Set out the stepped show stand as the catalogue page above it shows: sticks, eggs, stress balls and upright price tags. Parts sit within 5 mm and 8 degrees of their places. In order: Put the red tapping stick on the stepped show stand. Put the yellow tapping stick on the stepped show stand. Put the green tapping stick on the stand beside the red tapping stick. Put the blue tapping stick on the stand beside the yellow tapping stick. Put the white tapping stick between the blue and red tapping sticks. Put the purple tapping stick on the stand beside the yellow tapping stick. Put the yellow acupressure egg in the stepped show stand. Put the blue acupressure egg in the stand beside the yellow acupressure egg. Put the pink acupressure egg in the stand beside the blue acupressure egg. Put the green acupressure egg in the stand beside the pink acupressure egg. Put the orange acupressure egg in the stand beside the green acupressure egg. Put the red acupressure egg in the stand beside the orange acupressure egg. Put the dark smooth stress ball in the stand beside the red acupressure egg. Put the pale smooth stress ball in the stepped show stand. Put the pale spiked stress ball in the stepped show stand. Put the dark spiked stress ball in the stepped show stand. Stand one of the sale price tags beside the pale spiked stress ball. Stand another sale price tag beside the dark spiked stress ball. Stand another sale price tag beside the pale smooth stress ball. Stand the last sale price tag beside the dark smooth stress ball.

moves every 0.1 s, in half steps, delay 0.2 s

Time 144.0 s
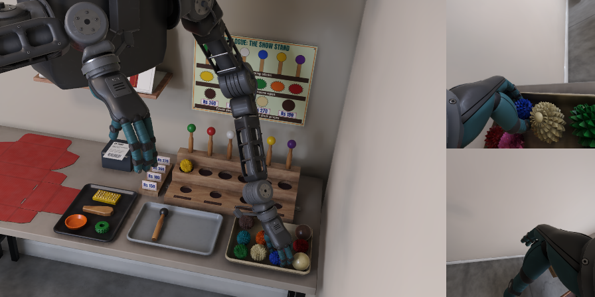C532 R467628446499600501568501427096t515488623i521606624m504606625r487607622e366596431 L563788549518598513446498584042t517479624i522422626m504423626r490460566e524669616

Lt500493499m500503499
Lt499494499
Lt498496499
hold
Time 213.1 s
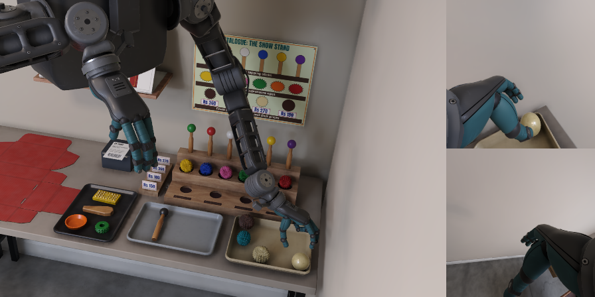C532 R468628446499600500568501427096t515488623i521606624m504606625r487607622e367596431 L577770545519595476405524521063t515493624i523415625m506414626r490460566e517670623

hold
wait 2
L504510500
L506522500
L508540497
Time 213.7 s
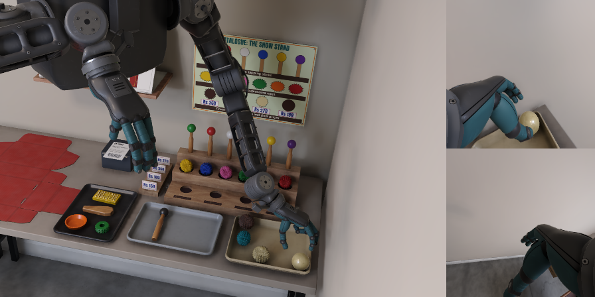C532 R467628446499600501568501427096t515488623i521606624m504606625r487607622e367596431 L576771545519595476405524521063t515493624i523415625m506414626r490460566e516670622

L510552496
L512552497
L510542498
L509532499
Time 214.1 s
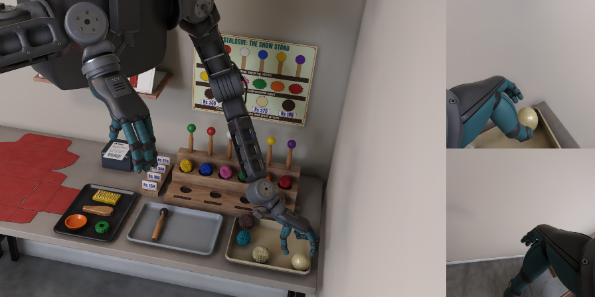C532 R467628446499600500568501427096t515488623i521606624m504606625r487607622e367596431 L578778544519595476405524521063t515493624i523415625m506414626r490460566e515673615

L505526498
L504514500
L502506501
hold
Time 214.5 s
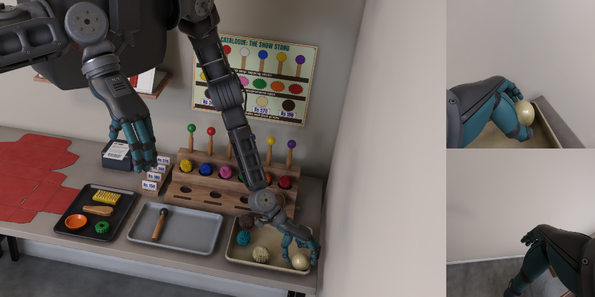C532 R467628446499600500568501427096t515488623i521606624m504606625r487607622e367596431 L580786544519595476405524521063t515493624i523415625m506414626r490460566e515676606

hold
hold
Lt501491500i498504500m498504500
hold
Lt501492500i499504500m498504500
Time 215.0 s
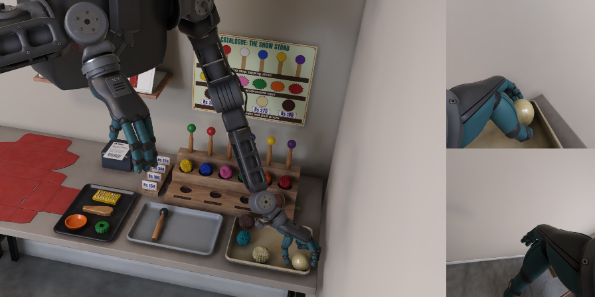C532 R467628446499600500568501427096t515488623i521606624m504606625r487607622e367596431 L580786544519595476405524521063t515493624i523415625m506414626r490460566e515676606

Lt501494500i500503500m500504500
Lt501492500i500503500m500504500
Lt501492500m500504500
Lt500492500i499503500m500505499
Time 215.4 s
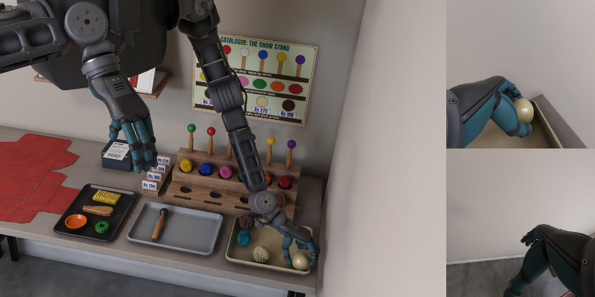C532 R467628446499600501568501427096t515488623i521606624m504606625r487607622e367596431 L580786544519595476405524521052t516485624i522418625m504419626r490460566e515676606

hold
hold
Li500503500
hold
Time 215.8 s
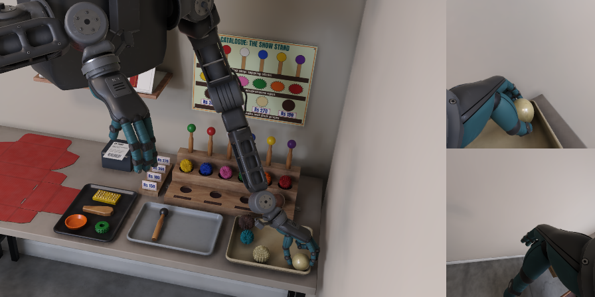C532 R467628446499600501568501427096t515488623i521606624m504606625r487607622e367596431 L580786544519595476405524521051t517485625i521419625m504420626r490460566e515676606

hold
hold
hold
hold
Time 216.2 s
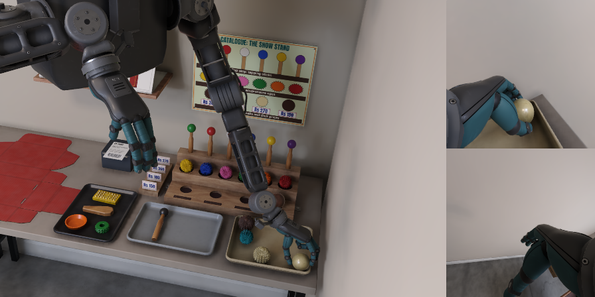C532 R467628446499600500568501427096t515488623i521606624m504606625r487607622e367596431 L580786544519595476405524521051t517485625i521419625m504420626r490460566e515676606

hold
hold
hold
hold
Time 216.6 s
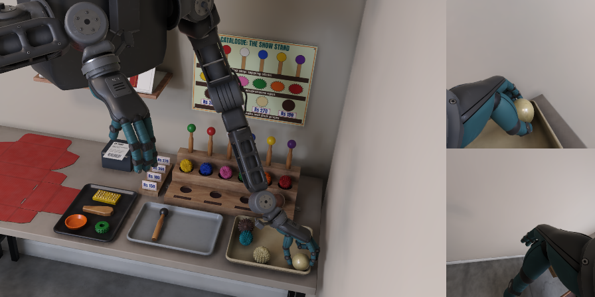C532 R467628446499600500568501427096t515488623i521606624m504606625r487607622e367596431 L580786544519595476405524521051t517485625i521419625m504420626r490460566e515676606

L498486499
L496470500
L490444509e502480566
L480424517500498500500e505468587
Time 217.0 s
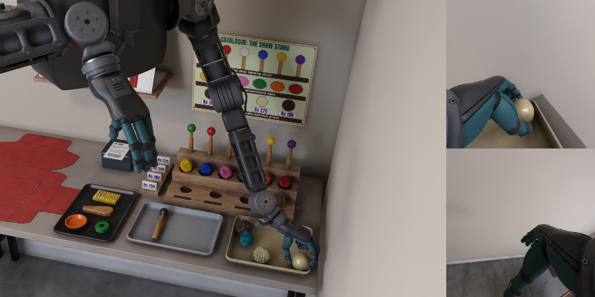C532 R467628446499600500568501427096t515488623i521606624m504606625r487607622e367596431 L580786544519595476405524521051t517485625i521419625m504420626r490460566e515676607

L461428542500496500500e496462601
L440448566500494500500e483462597
L426474582500494500500e472464586
L424488587498492499500e467466573
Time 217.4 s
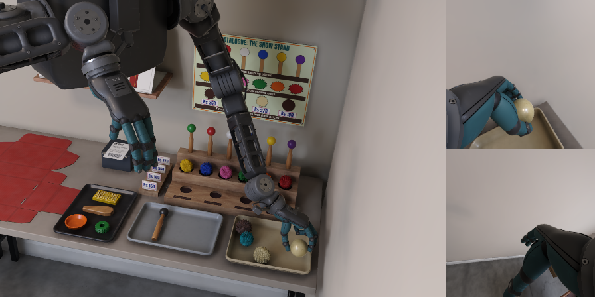C532 R468628446499600501568501427096t515488623i521606624m504606625r487607622e366596431 L576773548519595476405524519051t517485625i521419625m504420626r490460566e515670623

L425496590498492499500
L424498592500492500500
L425498590500492500500
L425498590500490500500
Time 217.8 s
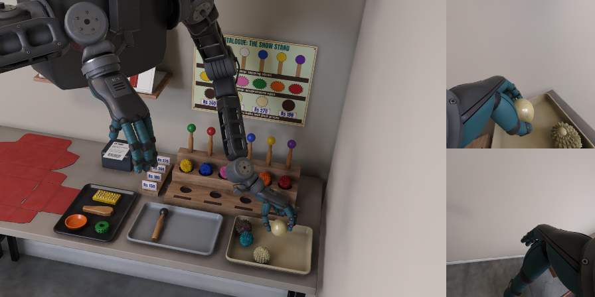C532 R467628446499600501568501427096t515488623i521606624m504606625r487607622e366596431 L561769565520595477404524514051t517485625i521419625m504420626r490460566e509663639

L424498592500490500500
L424498592500490500500
L423498589500492500500
L425498590500492500500
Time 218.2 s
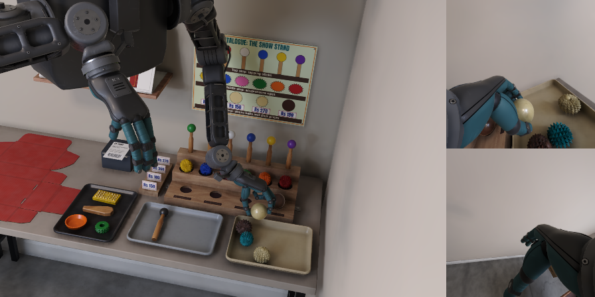C532 R467628446499600501568501427096t515488623i521606624m504606625r487607622e366596431 L546768584522595479403524508051t517485625i521419625m504420626r490460566e502656649

L425498590500492500500e475470528
L425498590500490500500e476472525
L425498590500490500500e474476521
L426504588500492500500e470482515
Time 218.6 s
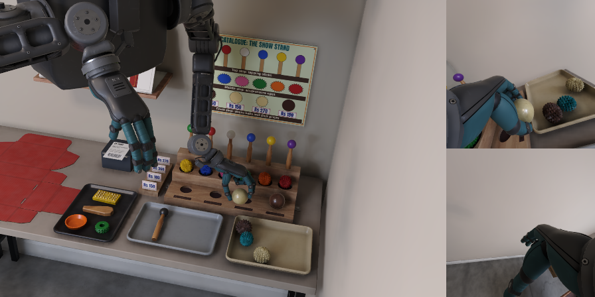C532 R467628446499600501568501427096t515488623i521606624m504606625r487607622e366596431 L530767602523595480403524503051t517485625i521419625m504420626r490460566e496649656

L437526577500494500500
L455546561500494500500
L476548536
L492538518
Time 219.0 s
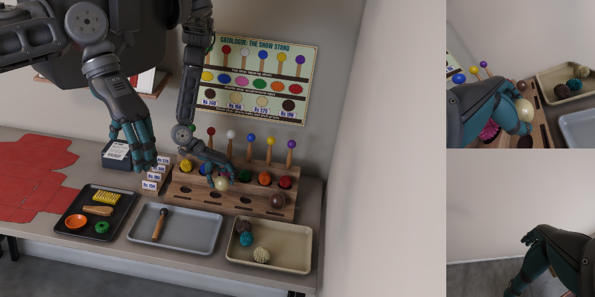C532 R467628446499600501568501427096t515488623i521606624m504606625r487607622e366596431 L515770621525595481403524497051t517485625i521419625m504420626r490460566e488648658

L501520507
hold
hold
hold
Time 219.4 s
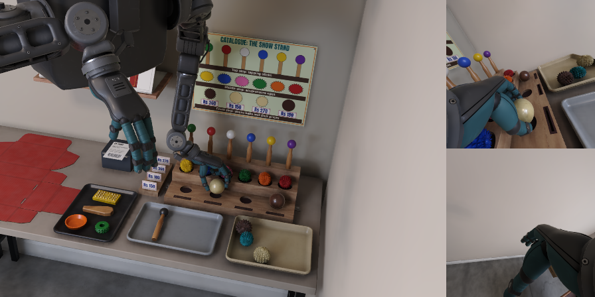C532 R467628446499600500568501427096t515488623i521606624m504606625r487607622e367596431 L513776625525595481403525496051t517485625i521419625m504420626r490460566e486652655

hold
L499510502t499499499m500503499
L497520501t498499499
L498524499
L498520499t499495499
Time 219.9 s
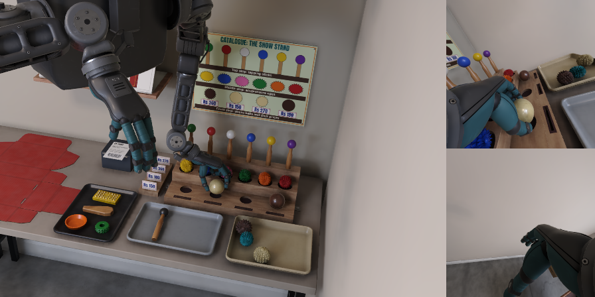C532 R467628446499600501568501427096t515488623i521606624m504606625r487607622e367596431 L513777625525595481403524496051t516486625i521419625m504420625r490460566e486653654

Lt500493500
L500504500
Lt500495500
hold
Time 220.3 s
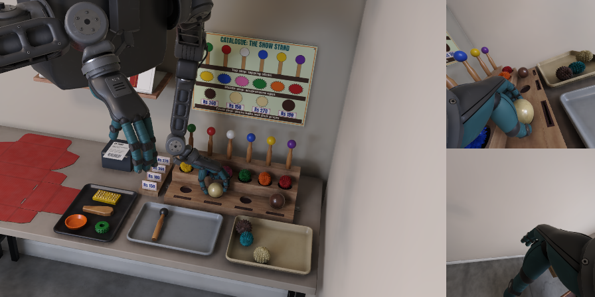C532 R467628446499600500568501427096t515488623i521606624m504606625r487607622e366596431 L512780625524595481403524496051t515486624i521420625m504420625r490460566e485655652

hold
Lt500498500i500501500m500502500
Lt500499500i500500501m500501500
Lt500502500i500498500m500498500
L500500500t500504500i500496500m500496500
L498490499t500506500i500495500m500495500
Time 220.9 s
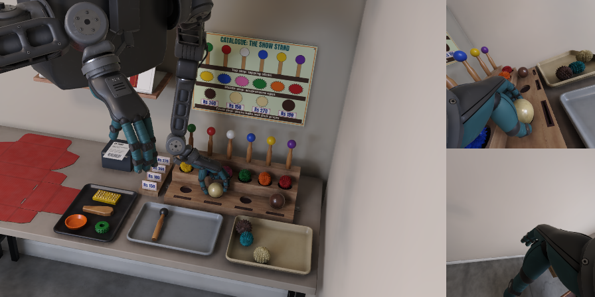C532 R467628446499600501568501427096t515488623i521606624m504606625r487607622e366596431 L512780625524595481403524496052t515486624i521419626m503420625r490460566e485655652

L492474499t500505500i500497500
L485448489t500504500m501498500
L481432473500500500500t500502500i501500500m502499500e509452536
L500444439500496504500t500501500i502500500
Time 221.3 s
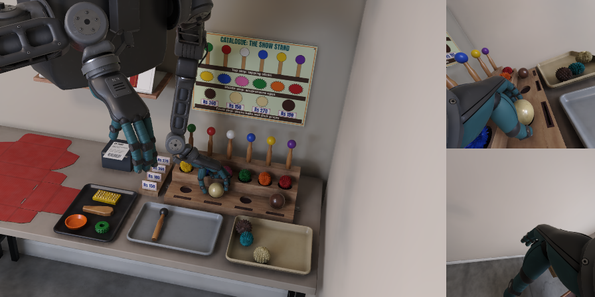C532 R467628446499600501568501427096t515488623i521606624m504606625r487607622e366596431 L511777625524595481403524496062t515491624i521414626m503415625r490460566e485651655

L526468407503494508500
L549486388505490509500m501500500
L558492390506488511500
L563494397508488512500e515538469
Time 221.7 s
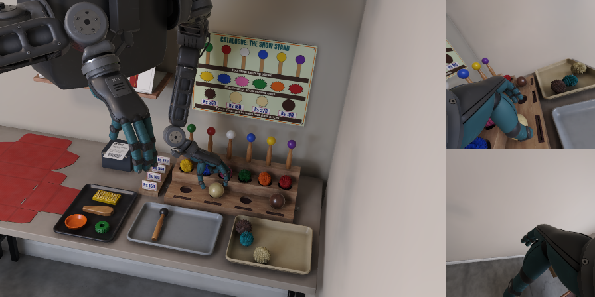C532 R467628446499600500568501427096t515488623i521606624m504606625r487607622e366596431 L513768611521596484402521493063t515493624i523414626m505414625r490460566e487649657

L566494395508490512500e520544463
L566494395506490511500e519550454
L562496396506488511500e517554444
L563496397508488512500e521558435
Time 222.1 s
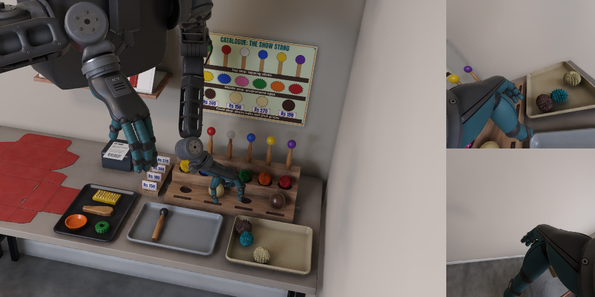C532 R468628446499600500568501427096t515488623i521606624m504606625r487607622e367596431 L526767590515598490402513486063t515493624i523414626m506414625r490460566e489657650

L564496395508488512500e522558427
L565494397508488512500
L563496398506488511500
L560504404506490511500
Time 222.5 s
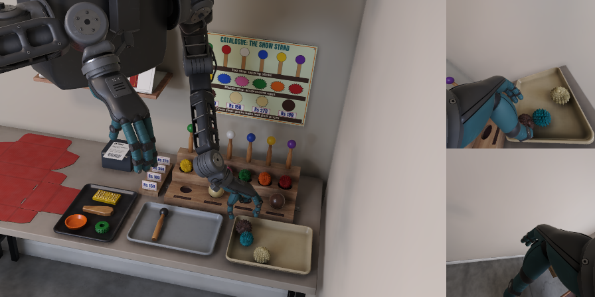C532 R467628446499600500568501427096t515488623i521606624m504606625r487607622e367596431 L538766569507600496403506477063t515493624i523414626m506414625r490460566e494669635

L550516417505490509500e503546401
L534524445504494506500e480534420
L514526473e469522446
L504518495e480510474
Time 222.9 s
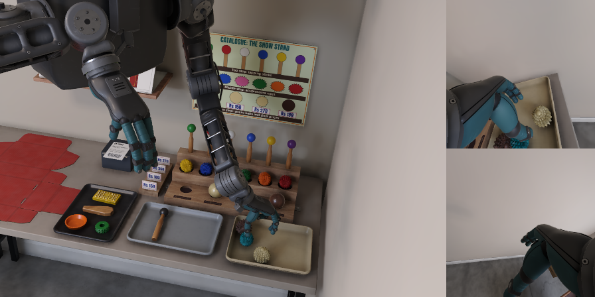C532 R468628446499600500568501427096t515488623i521606624m504606625r487607622e367596431 L549768551500600501405501470063t515493624i523414626m506414625r490460566e495678617

L502508501500498500500
hold
hold
hold
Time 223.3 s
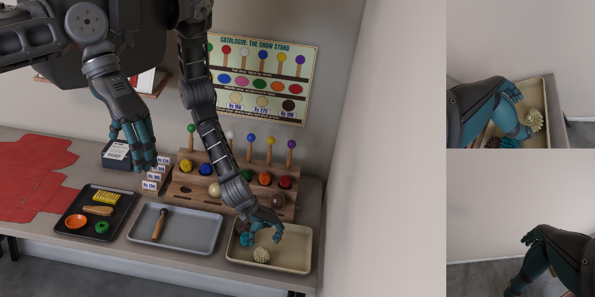C532 R467628446499600500568501427096t515488623i521606624m504606625r487607622e367596431 L550771549499600501405499469063t515493624i523414626m506414625r490460566e492679613

L500510500
L501522498
L499542497501502498500
L501554498
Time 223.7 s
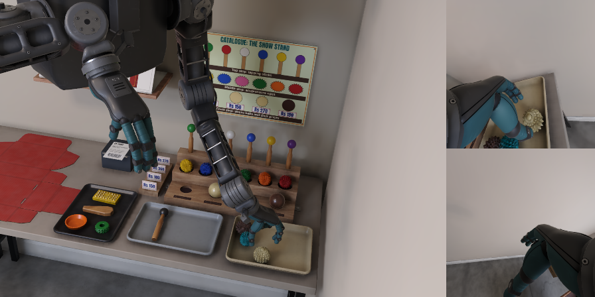C532 R467628446499600501568501427096t515488623i521606624m504606625r487607622e367596431 L550772549499600501405499469063t515493624i523414626m506414625r490460566e492679613

L499554497
L501542498
L500532500
L500526500
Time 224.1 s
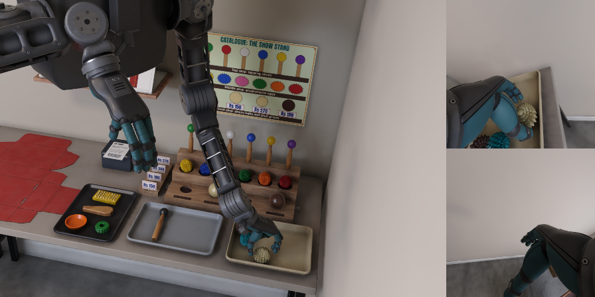C532 R467628446499600500568501427096t515488623i521606624m504606625r487607622e367596431 L550783549500600502405500470063t515493624i523414626m506414625r490460566e494681606

hold
L500506500
hold
hold
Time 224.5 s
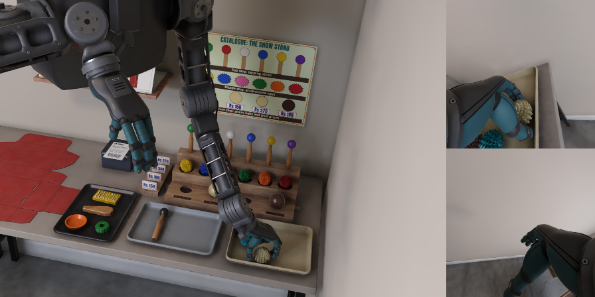C532 R467628446499600500568501427096t515488623i521606624m504606625r487607622e367596431 L550787549500600502405500470063t515493624i523414626m506414625r490460566e494681604

hold
Lt501491500i498505500m498503500
hold
Lt501492500i499505500m498503500
Lt501496500i500505500m499503500
Li500505500m500503500
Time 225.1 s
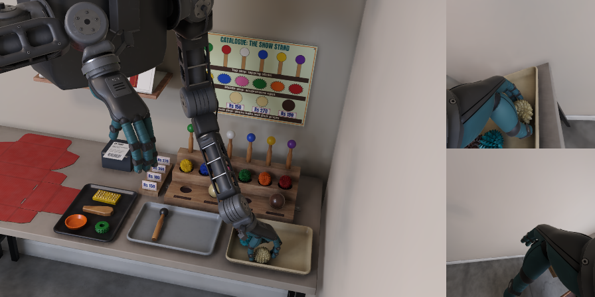C532 R467628446499600501568501427096t515488623i521606624m504606625r487607622e367596431 L550787549500600502405500470054t516486624i522418626m504416625r490460566e494681604

Lt501496500m500503500
Lt500495500i499504500m500503500
Lm500503500
Lm500503500
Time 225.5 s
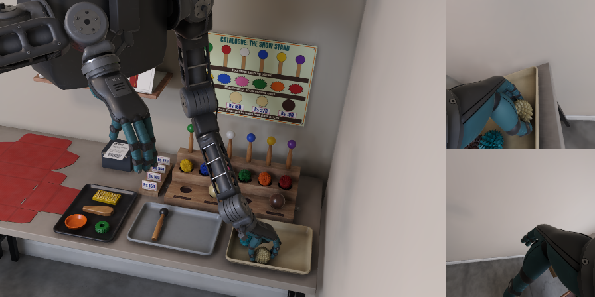C532 R467628446499600501568501427096t515488623i521606624m504606625r487607622e367596431 L550787549500600502405500470049t516484625i521421626m504420625r490460566e494681604

hold
hold
L500488500
L499474502
L500450504
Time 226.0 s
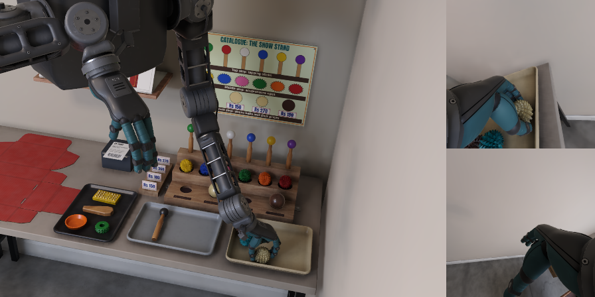C532 R467628446499600500568501427096t515488623i521606624m504606625r487607622e367596431 L550786549500600502405500470048t516484625i521421626m504421626r490460566e494681604

L496432514499502502500
L494428539500508500500
L489440571500514500500e498466603
L485464596500520500500
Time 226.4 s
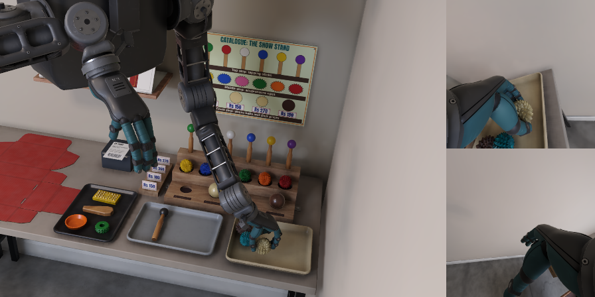C532 R467628446499600501568501427096t515488623i521606624m504606625r487607622e366596431 L550774552500600501404500472048t516484625i521421626m504421626r490460566e492679615

L484484604500524500500
L483496606500524500500
L483498606500522500500
L484496609500522500500
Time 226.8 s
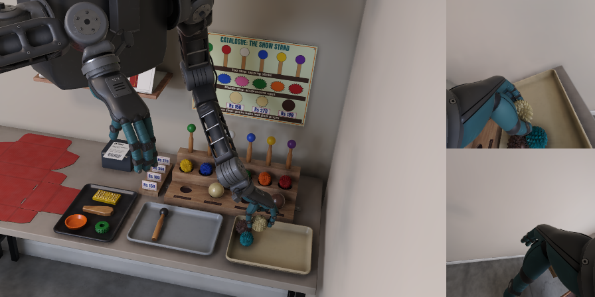C532 R467628446499600501568501427096t515488623i521606624m504606625r487607622e366596431 L546769572500600501401500487048t516484625i521421626m504421626r490460566e492668637

L484496609500524500500
L484496609500524500500
L485496607500524500500
L483500606499522502500
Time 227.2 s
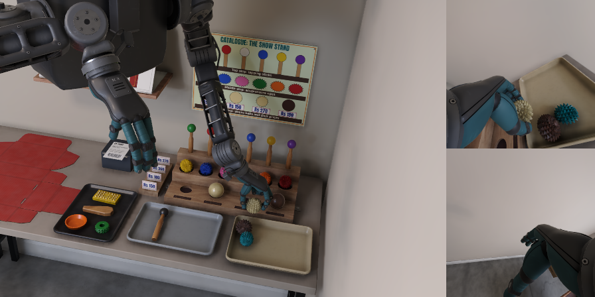C532 R467628446499600501568501427096t515488623i521606624m504606625r487607622e366596431 L543768594500600501400500503048t516484625i521421626m504421626r490460566e494654652

L484508604500522500500
L489528587500518500500
L492546564500512500500e466514492
L499546534500506500500
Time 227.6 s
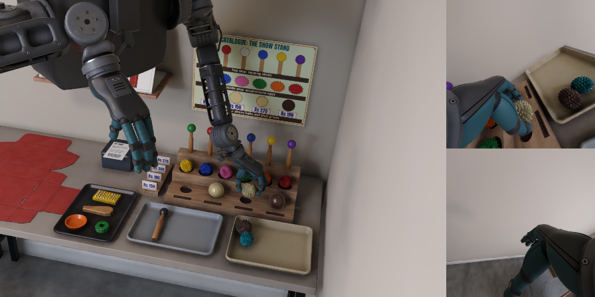C532 R468628446499600501568501427096t515488623i521606624m504606625r487607622e366596431 L541769612500600501401500517048t516484625i521421626m504421626r490460566e494645659

L497534516
L500518504
hold
L500500500
